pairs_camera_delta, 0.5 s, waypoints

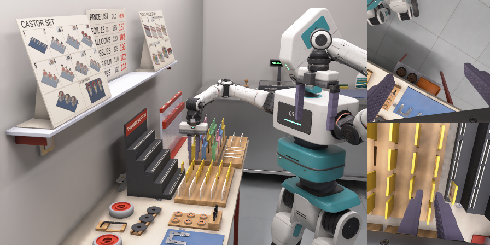R 47 164 1992, 0 96 27, -98 -6 21, 22. L 419 -5 1331, 1 96 28, 45 24 -86, 128. Base. Camera 807, -1 -96 -27

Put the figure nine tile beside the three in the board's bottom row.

R: position x=+37 y=+14 z=-4 rotation rx=+0.0 ry=+0.1 rz=-0.4 | L: position x=+0 y=+0 z=+0 | base forward=+0 left=+0 turn_left=+0.0
